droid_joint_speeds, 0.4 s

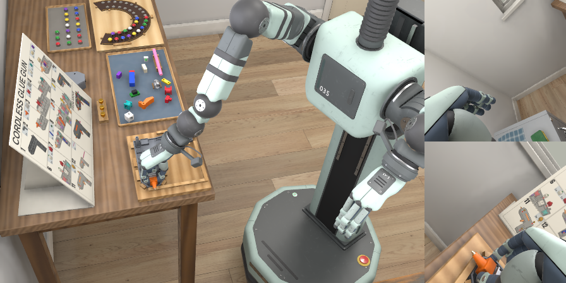R joints 128 -10 7 98 19 5 30, 587 -171 38, 4 0 -100, 93 -37 3, 6, tips 13 27 104, 13 54 105, 6 37 53, -9 36 47. L joints 170 61 50 120 79 -17 -37, 419 310 305, 0 0 -100, -100 0 0, 81, tips 13 10 103, 18 -89 104, 3 -89 105, -11 -90 102. Torso joints 665. Base. Camera 1007 569 1096, -44 -53 -73, -80 60 4

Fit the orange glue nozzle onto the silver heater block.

[0.00, 0.00, 0.00, 0.00, 0.00, 0.00, 0.00, 0.90, -0.002, -0.031, 0.009, -0.004, 0.035, 0.010, 0.000, 0.000, 0.000, 0.000, 0.000, 0.000, 0.00, 0.00, 0.00, 0.00, 0.00, 0.00, 0.00, 0.00, 0.000, 0.000, 0.000, 0.000, 0.000, 0.000, 0.000, 0.000, 0.000, 0.000, 0.000, 0.000, 0.000, 0.000, 0.000, 0.000]
